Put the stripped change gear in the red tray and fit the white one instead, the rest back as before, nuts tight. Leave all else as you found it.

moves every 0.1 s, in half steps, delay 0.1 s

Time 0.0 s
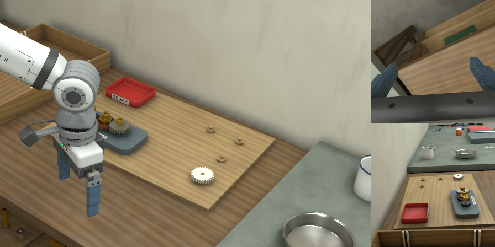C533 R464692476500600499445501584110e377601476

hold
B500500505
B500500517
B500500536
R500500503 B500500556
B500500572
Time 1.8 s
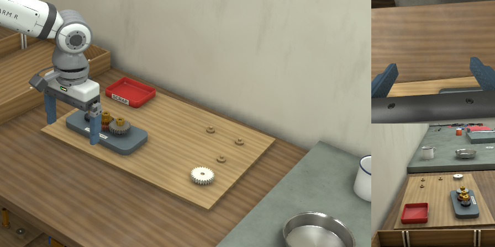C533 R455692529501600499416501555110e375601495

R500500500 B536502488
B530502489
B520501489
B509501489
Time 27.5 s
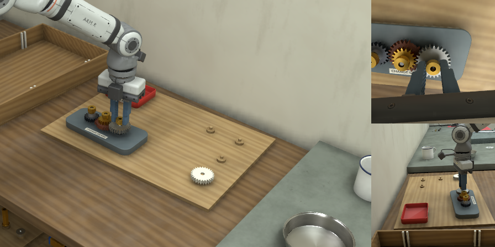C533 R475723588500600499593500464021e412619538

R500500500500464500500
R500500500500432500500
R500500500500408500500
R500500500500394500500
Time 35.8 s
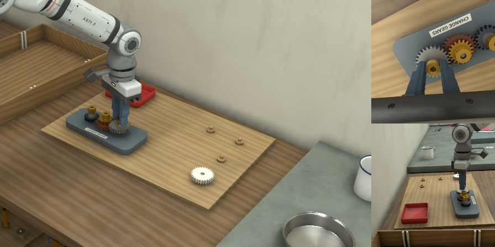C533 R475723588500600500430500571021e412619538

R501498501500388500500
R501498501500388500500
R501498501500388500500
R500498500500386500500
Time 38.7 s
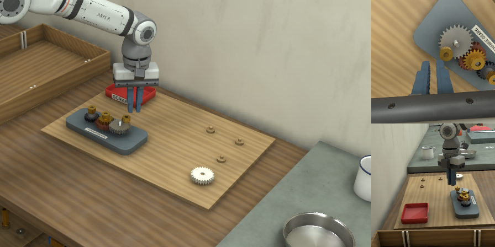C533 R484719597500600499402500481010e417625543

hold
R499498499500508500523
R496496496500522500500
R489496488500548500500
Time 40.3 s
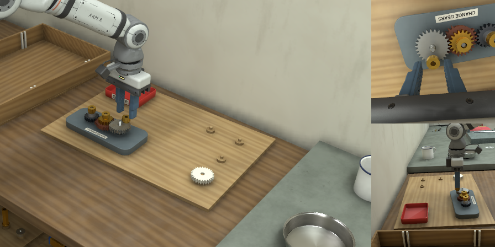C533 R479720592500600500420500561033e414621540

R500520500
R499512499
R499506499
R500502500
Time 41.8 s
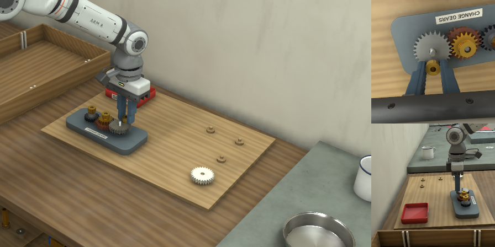C533 R479724592500600500421500561021e415622541

R500480500500514500500
R500476500500526500500
R500480500500542500500
R503488503500558500500
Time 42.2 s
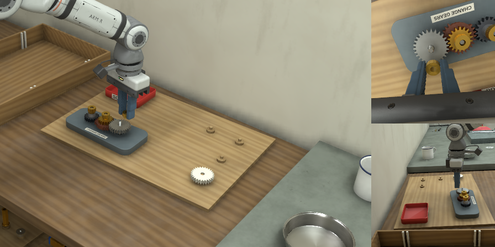C533 R479720592500600500431500572021e414621540

R513494513500572500500
R525500526500582500500
R538504539500586500500
R547510546500586500500
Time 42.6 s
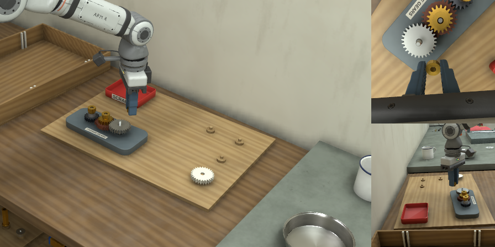C533 R484719597500600500487500599021e417625543

R545526543500578500500
R533544535500566500500
R518552519501550499500
R506552506501534499500
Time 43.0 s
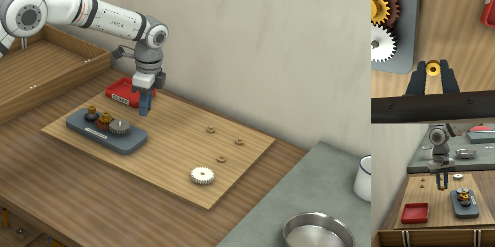C533 R492728605500600499537501593021e424636550

R500536500501518499500
R500520500500508500500
hold
hold
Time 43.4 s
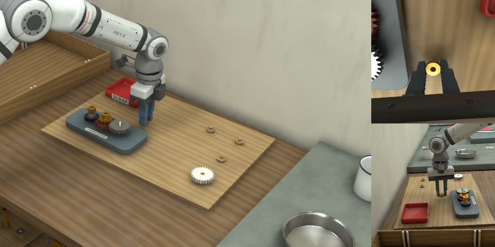C533 R492733605500600500545500589021e426638551

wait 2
R500502500
R499506499
R499512499
R500516500
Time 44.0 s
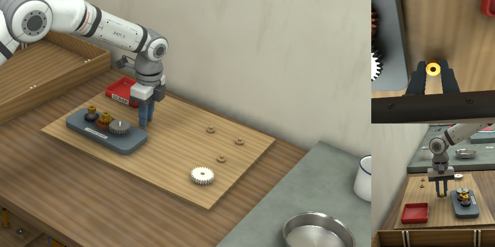C533 R491735605500600500545500589021e426638551

R500512500
R500508500500502500512
hold
R500502500500500500500
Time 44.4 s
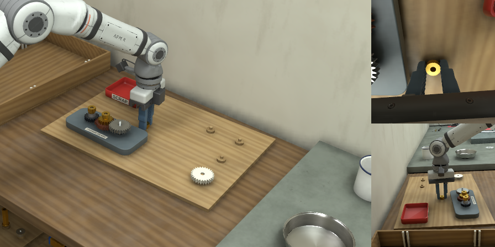C533 R492736605500600500545500589025e426639551

hold
hold
hold
R500494500500504500500
R500486500500508500500
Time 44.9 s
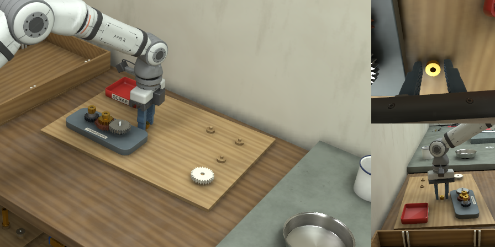C533 R492737605500600500545500589033e426639551

R500468500500522500500
R499454499500540500500
R490442496500560500500
R479440493500576500500
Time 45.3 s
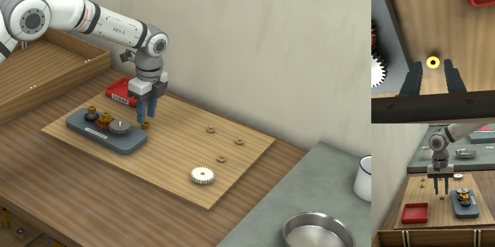C533 R491729605500600500564500577033e425636550

R459448484500588500500
R440462475500592500500
R424478468500590500500
R419490467499584501500
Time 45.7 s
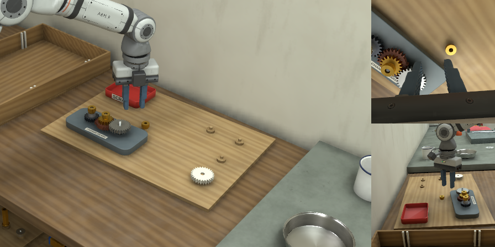C533 R481719601501600500598499522033e417626545

R428498472500568503500
R444500476500552500500
R465500484500532500500
R483498494499514501500
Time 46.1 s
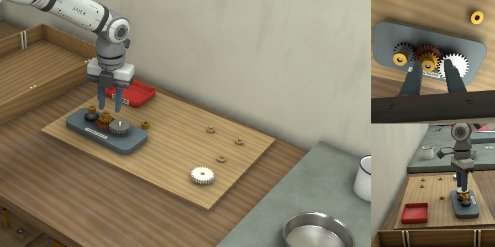C533 R467719595501600500597499475033e407617540

R496500499499504501500
hold
R499500499
hold
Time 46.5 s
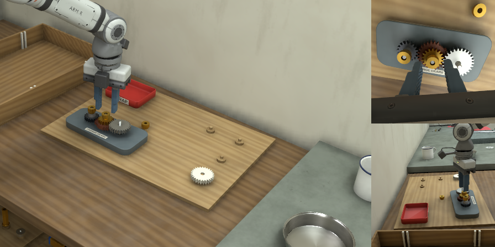C533 R466719594500600500596500472033e406616539

hold
R500502500
R499508499
R499518499
R500524500
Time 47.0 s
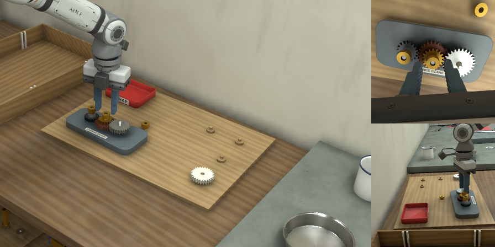C533 R466720594500600500596500472033e406616539

R500520500
R500512500
R500506500
R500502500
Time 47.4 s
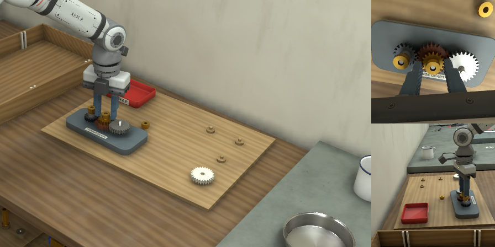C533 R466724594500600500596500472033e407617540

hold
R500498500500500500478
hold
hold
hold
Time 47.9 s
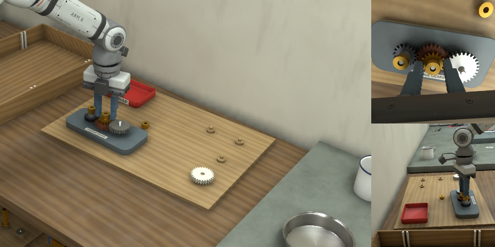C533 R466724594500600500596500472026e407617540

hold
hold
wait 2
R500500500500466500500
R500498500501428499500
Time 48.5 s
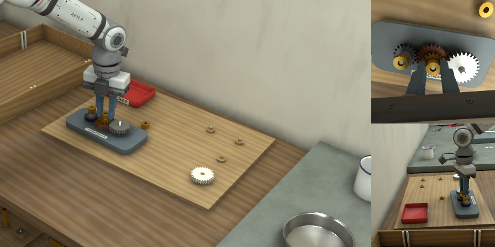C533 R466724594500600500596500472021e407617540

R500498500501404499500
R500498500500394500500
R500498500500390500500
R500498500500390500500
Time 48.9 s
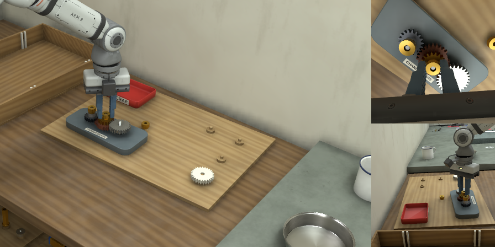C533 R466724594500600500593500536021e407617540

R500498500500390500500
R500500500501388501500
R500500500501388501500
R500498500501390499500
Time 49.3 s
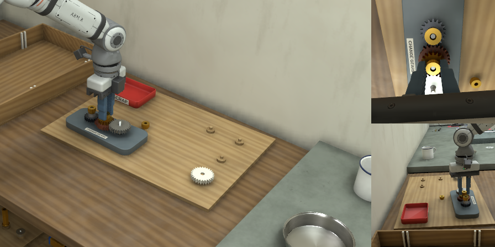C533 R466724594500600500537500593021e407617540

R500498500501390499500
R500498500500388500500
R500498500500388500500
R500498500501390499500
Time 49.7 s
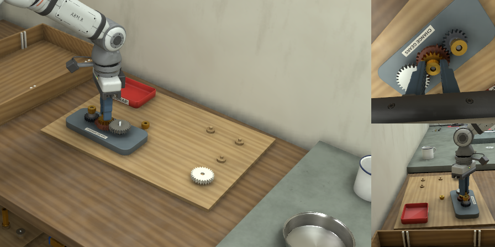C533 R466724594500600500456500590021e407617540

R500498500500390500500
R500498500500390500500
R500498500500388500500
R500498500500388500500
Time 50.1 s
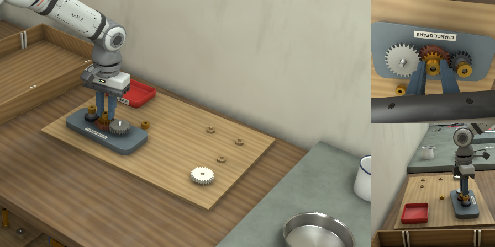C533 R466724594500600500404500528021e407617540

R500498500501390501500
R500500500501390501500
R500500500501390499500
R500500500501388499500
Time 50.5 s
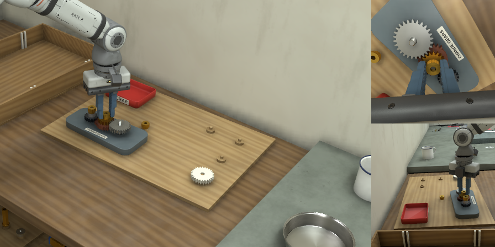C533 R466724594500600500415500448021e407617540

R500498500500388500500
R500498500500392500500
R500498500501400499500
R500498500503416500510
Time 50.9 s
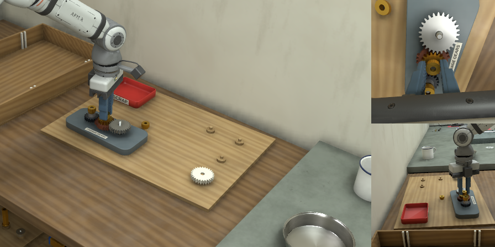C533 R466724594500600499480499402021e407617540

R500498500500450500507
R500500500500482500500
hold
hold
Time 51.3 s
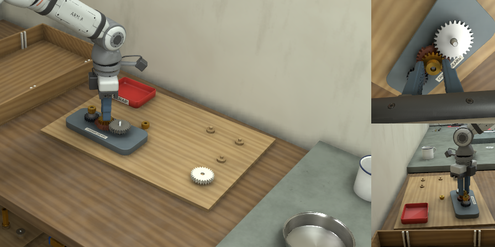C533 R466724595500600500521499402028e407617540

hold
R500498500500536500500
R500498500500572500500
R500500500500594500500
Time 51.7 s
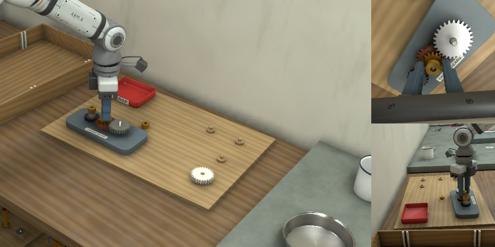C533 R466724594500600500510500401028e407617540

R500500500500606500500
R500500500500610500500
R499500499500610500500
R499500499499610501500
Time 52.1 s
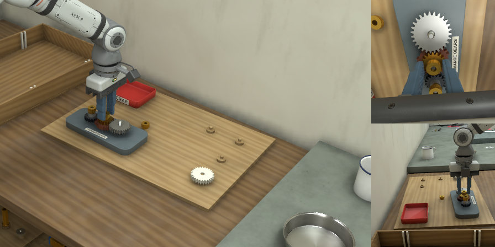C533 R466724595500600500439500421028e407617540

R500498500499610501500
R500500500500612500500
R500500500500612500500
R500498500500610500500
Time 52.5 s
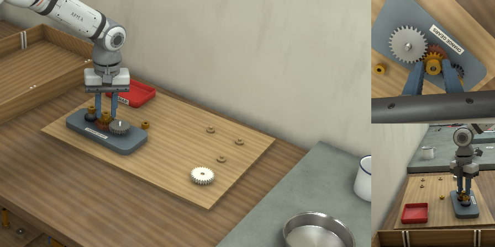C533 R466724594500600500400500502028e407617540

R500500500500610500500
R500500500500610500500
R500500500499610501500
R500500500499612501500
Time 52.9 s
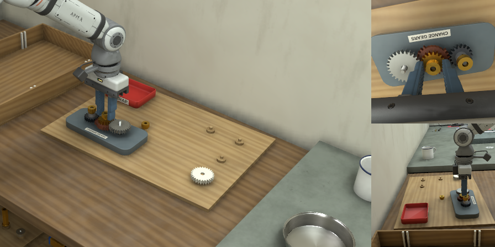C533 R466724594500600500426500568028e407617540

R500500500500612500500
R499498499500610500500
R499498499500610500500
R500500500500610500500
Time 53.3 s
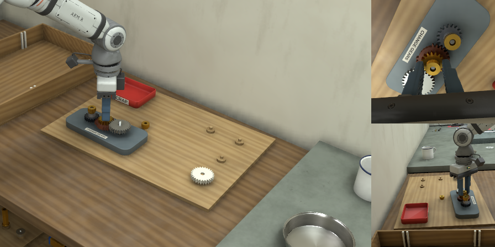C533 R466724594500600500500500600028e407617540

R500500500500610500500
R500500500500612500500
R500498500500612500500
R500498500500610500500
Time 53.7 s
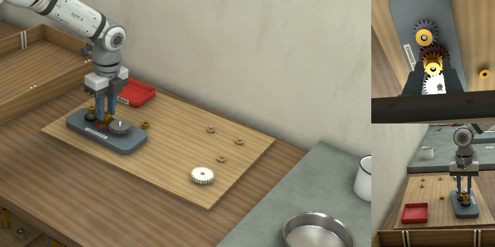C533 R466724594500600500581500559028e407617540

R501500499500608500500
R501500499500600500500
R500500500500584500500
R500500500500550500500
